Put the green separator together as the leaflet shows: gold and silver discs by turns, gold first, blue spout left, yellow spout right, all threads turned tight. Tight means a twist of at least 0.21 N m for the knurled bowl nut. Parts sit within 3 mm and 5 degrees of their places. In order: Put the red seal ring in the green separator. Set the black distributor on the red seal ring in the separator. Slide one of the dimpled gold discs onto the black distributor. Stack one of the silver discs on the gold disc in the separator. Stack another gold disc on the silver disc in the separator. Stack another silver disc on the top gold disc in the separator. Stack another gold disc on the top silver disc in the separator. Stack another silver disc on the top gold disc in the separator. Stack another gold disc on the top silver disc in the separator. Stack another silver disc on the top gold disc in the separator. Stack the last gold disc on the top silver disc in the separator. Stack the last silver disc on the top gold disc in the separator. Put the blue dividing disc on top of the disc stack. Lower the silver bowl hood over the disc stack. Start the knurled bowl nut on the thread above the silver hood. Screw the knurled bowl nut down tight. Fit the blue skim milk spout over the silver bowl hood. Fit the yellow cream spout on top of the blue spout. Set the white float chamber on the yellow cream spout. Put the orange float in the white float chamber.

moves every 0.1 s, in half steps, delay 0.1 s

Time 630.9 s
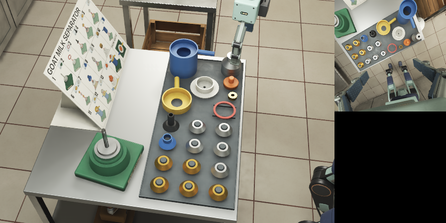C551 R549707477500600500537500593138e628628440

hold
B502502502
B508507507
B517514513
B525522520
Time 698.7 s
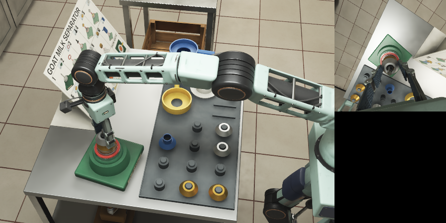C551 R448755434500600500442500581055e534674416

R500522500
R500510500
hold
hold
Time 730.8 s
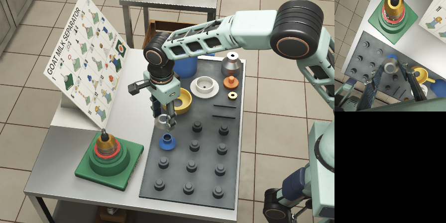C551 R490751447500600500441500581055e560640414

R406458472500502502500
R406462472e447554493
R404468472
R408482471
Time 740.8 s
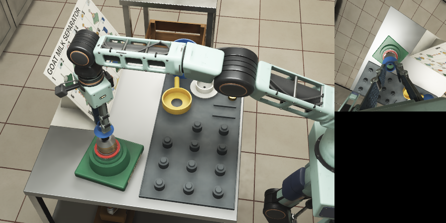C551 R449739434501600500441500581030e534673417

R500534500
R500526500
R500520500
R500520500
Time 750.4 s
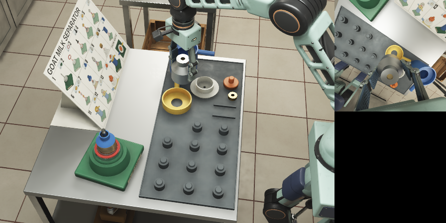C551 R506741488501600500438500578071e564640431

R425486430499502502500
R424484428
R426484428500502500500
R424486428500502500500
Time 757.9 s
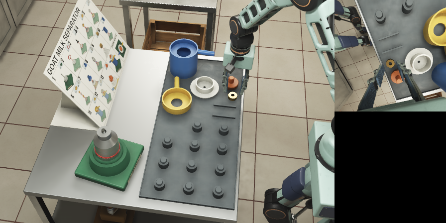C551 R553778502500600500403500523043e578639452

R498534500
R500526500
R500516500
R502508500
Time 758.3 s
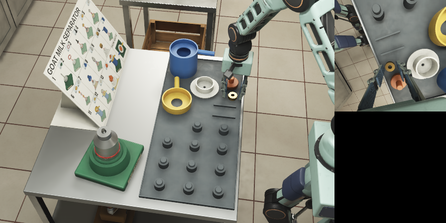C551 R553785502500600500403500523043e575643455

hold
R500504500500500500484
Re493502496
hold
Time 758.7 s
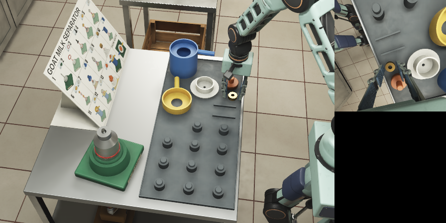C551 R553785501501600500403501523040e575643455

hold
hold
hold
R498480499500498500494
R493458496500496500500
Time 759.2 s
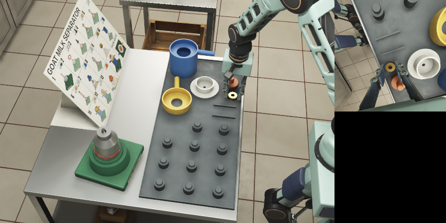C551 R553785502500600500403500523031e574644455

R470444481500488500500
R446446466500480500500
R427454454500474498500
R417460449500468500500
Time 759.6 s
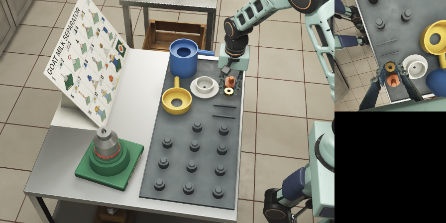C551 R547774497500600500401500514031e576638447

R414462445500466500500
R416464445500468500500
R414464445498468500500
R414464445498468500500
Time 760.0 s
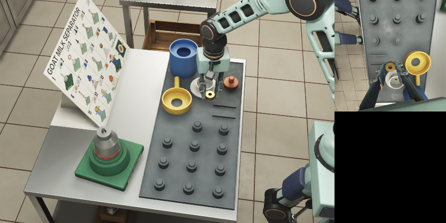C551 R528766485500600501401501489031e574636439

R414464445500466502500
R414464445500466502500
R414464445498466500500e474510478
R414464445498468500500
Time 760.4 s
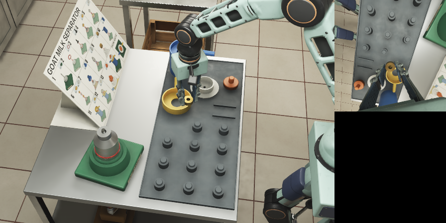C551 R509758473500600501407500464031e570637435

R414464445500468500500
R415464447500468502500
R414464445499468502500
R415464447500468500500
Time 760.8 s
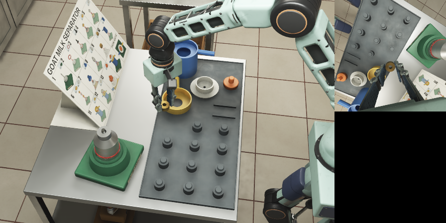C551 R490750461500600500418501442031e563641431

R414464445500466500500
R414466443499468502500
R414468445500468502500
R414472445500470502500
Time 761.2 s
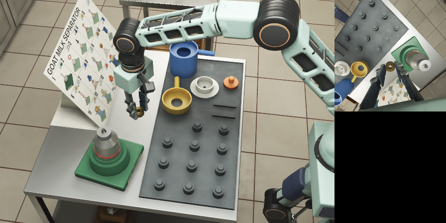C551 R472742449500600500435500424031e554648429

R417486449500476502500
R425498455499480502500
R444504465498486500500
R466504478
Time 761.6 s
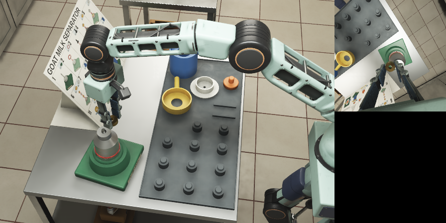C551 R454738437500600500452500412031e541663426

R483502490500498502500
hold
hold
R500498502
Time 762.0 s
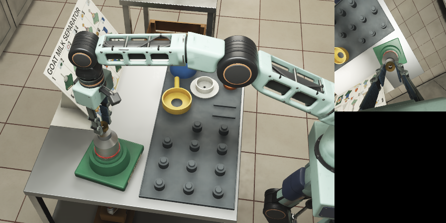C551 R449739434500600500455500411031e536670424

hold
hold
R498506500
R499514502
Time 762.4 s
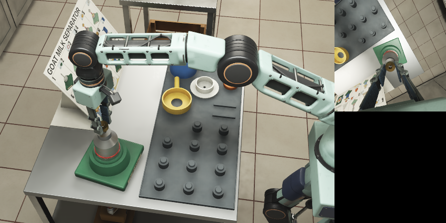C551 R449739434500600500455500411031e536670424

R499516502
R500510500
hold
hold
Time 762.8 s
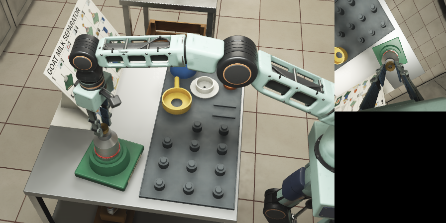C551 R449741434500600500455500411031e536671424

R502502501500534500500
R500502500500570500500
R500502500500590500500
R500502500500598500500
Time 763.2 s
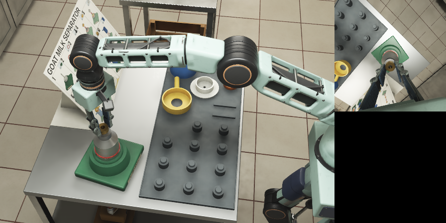C551 R449741434500600500427500432031e536670424

R500502500500600500500
R500502500500602500500
R500502500500600500500
R500502500500600500500
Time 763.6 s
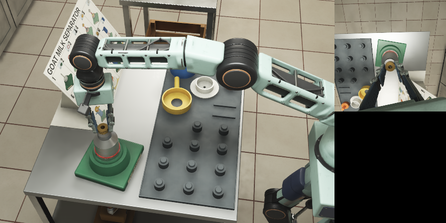C551 R449741434500600500400500501031e536671422

R500502500502602500500
R498502500502602500500
R498502500500602500500
R498502500500602500500
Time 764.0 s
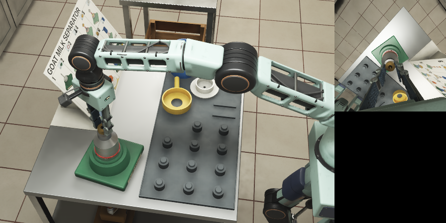C551 R449741434500600500429500571031e535671420

R498502500500602500500e497506486
R499502502500600500500
R499502502500602500500
R499502502502600500500
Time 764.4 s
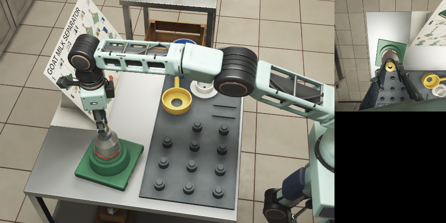C551 R449741434500600500499500600031e535672418

R499502502502602500500
R499502502502602501500
R499502502500600502500
R499502502500600500500
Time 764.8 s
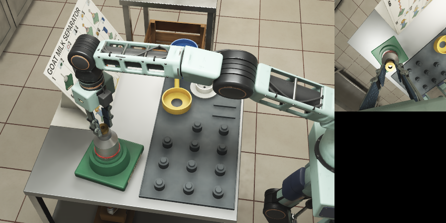C551 R449741434500600500569500572031e534673416

R499502504500602500500
R501502504502602500500
R500502502502600500500
R500502500502600500500
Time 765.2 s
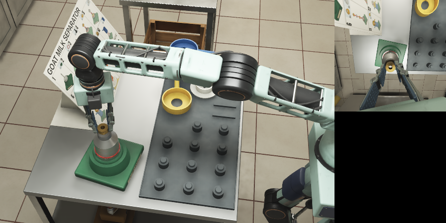C551 R449742435500600500600500503031e534673415

R500502500500602500500
R500502500500602500500
R500502500502602500500e498506482
R500502500502600500500
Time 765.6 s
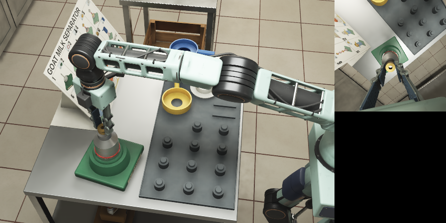C551 R449742434500600499574500432031e534674413

R498502500502592500500
R498502500500578500500
R498502500500546502500
R498502500502516501500
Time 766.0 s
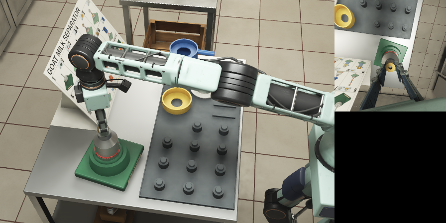C551 R449742434500600499519499402031e533675411

hold
R499502502500500500500
hold
R500500500
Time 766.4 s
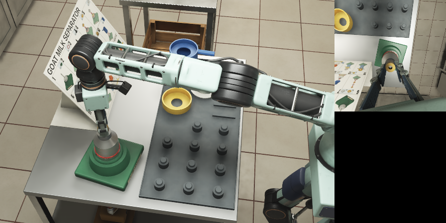C551 R449742434500600500516500401031e533674410

hold
hold
hold
R499500502500466500510
R499502502500430500500
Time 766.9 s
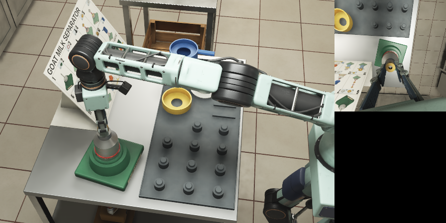C551 R449742434500600500516500401031e534674410

R499502502500410500500
R500500498500400500500
R500498498500398500500
R500498500500396500500
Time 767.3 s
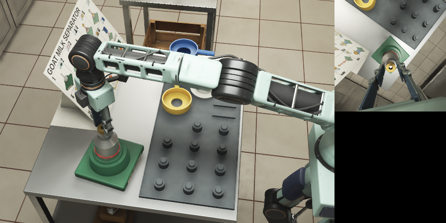C551 R449742434500600500571500430041e534673412

R500500502500398500500
R500500500500398500500
R500500498500396498500
R500500500500396498500
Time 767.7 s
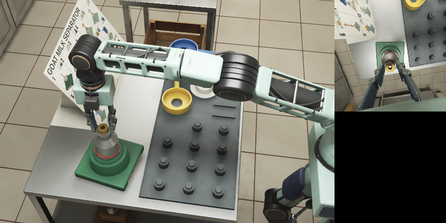C551 R449742435500600500600500501041e534672414

R500500500498398500500
R500500500498400500500
R500498500500400500500
R500500498500396500500e500500502
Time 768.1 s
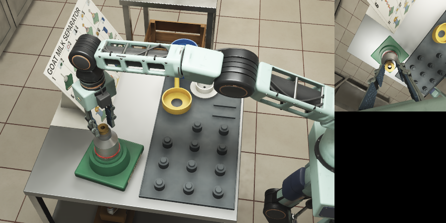C551 R449742435500600500570500572041e535672416

R500500498500398500500
R502500500500396500500
R500500502500398500500
R500500500500398500500
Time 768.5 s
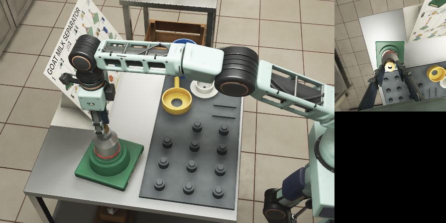C551 R449742434500600500499500600041e535671417

R500500498500398500500
R500500500500396500500
R500500502500398500500
R500500500500396500500
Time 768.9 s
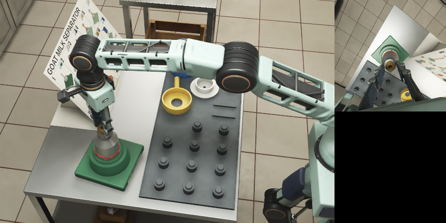C551 R449742434500600500429500570041e536670420

R500498498500398500500
R500498498500398500500
R500500500500396500500
R500500500500398500500
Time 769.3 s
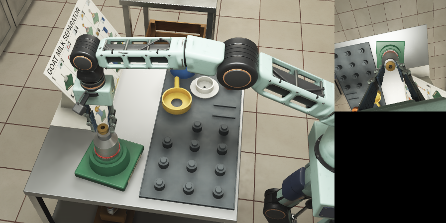C551 R449741434500600500400500499041e536670422

R500500500500398500500
R500500498500400500486e497500503
R500500500500414500500
R500500500500434500500
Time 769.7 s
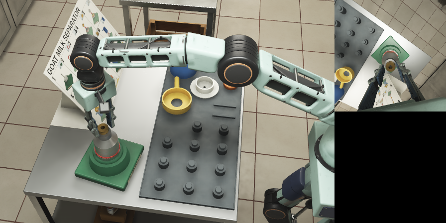C551 R449741434500600500429500429041e536670424

R500500502500464500500
hold
hold
R500500500500500500494
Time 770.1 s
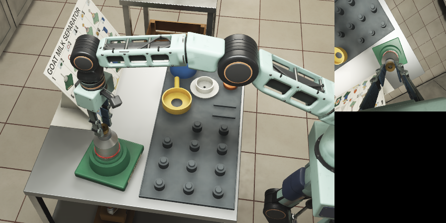C551 R449741434500600500455500411031e537670425

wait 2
R500500500500536500500
R500500500500570500500
R500500502500588500500
R500500502500598500500
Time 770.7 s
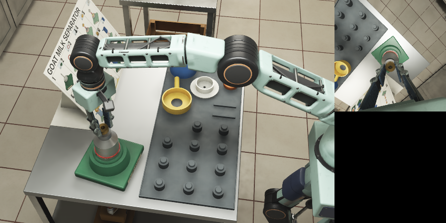C551 R449741434500600500427500431031e536670424

R500500502500602500500
R500500502502600500500
R500500502502602500500
R500500502500602500500
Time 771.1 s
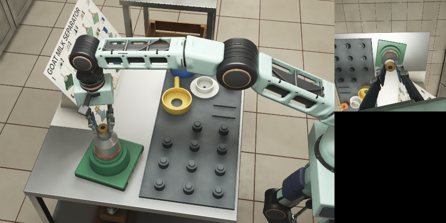C551 R449742434500600500400500501031e536670422

R500500502500602500500
R502500501502602500500
R502500501502600500500
R502500501500600500500
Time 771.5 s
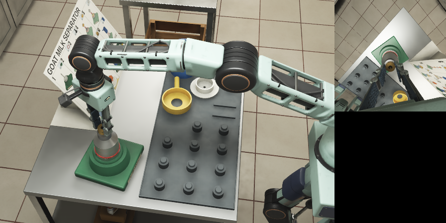C551 R449742434500600500429500571031e536671420

R502500501500602500500
R502500501500604498500
R502500501500604498500
R504500501502602500500
